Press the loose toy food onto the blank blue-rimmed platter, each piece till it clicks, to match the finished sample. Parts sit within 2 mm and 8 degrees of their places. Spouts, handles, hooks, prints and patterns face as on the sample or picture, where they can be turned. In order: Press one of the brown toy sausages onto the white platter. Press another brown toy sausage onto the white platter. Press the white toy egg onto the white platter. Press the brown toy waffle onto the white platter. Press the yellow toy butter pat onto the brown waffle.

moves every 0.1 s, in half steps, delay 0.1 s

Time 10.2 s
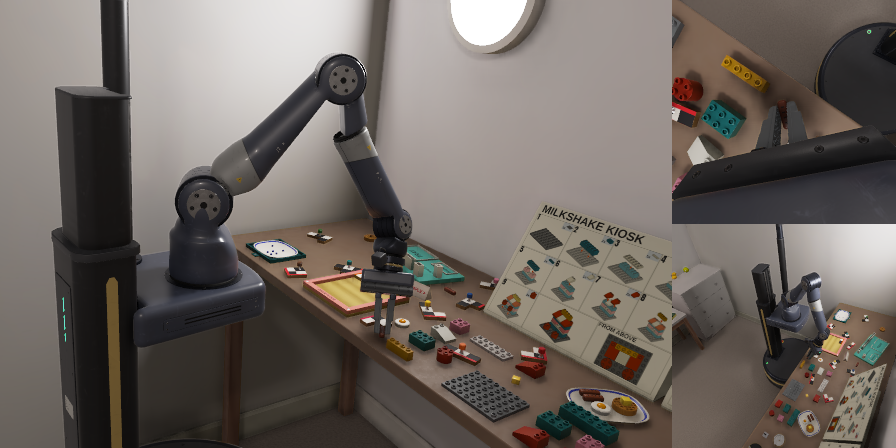C517 R535650539496589455400500508011e502522560

R490444539501474492500
R486454553499462494500
R490470559498452496500
R492478561498448498500
R494482562498448498500
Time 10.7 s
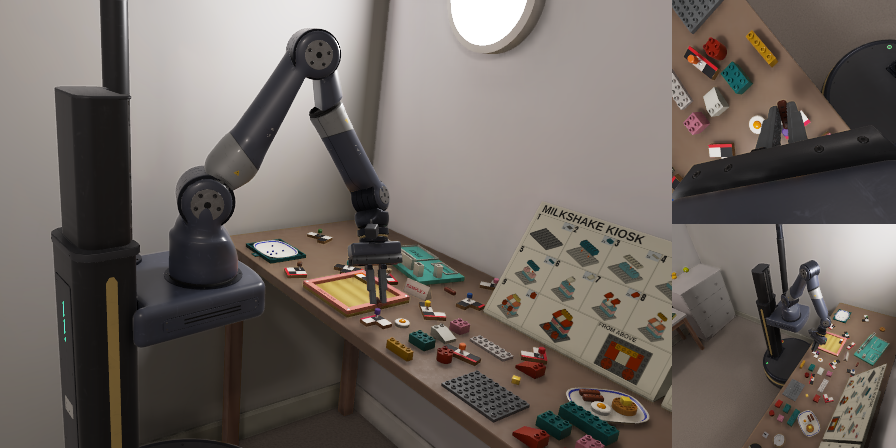C517 R532638553518588457405505470011e486510566

R496486562500448498500
R498488562500448498500
R498490560500448498500
R496492562500448498500
R498492562500448498500
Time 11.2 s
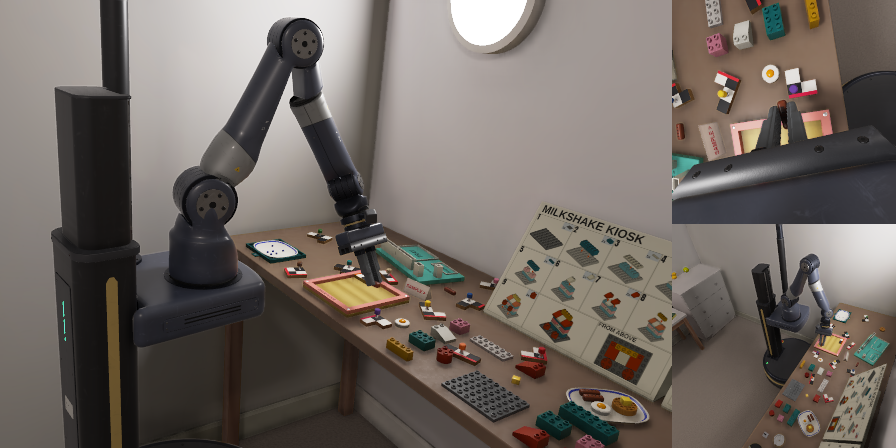C517 R531635569537588469428506431011e479507570

R496492562500448498500
R494494562500448498500
R491494563500446498500
R489496563500448500500
R488496561498448500500
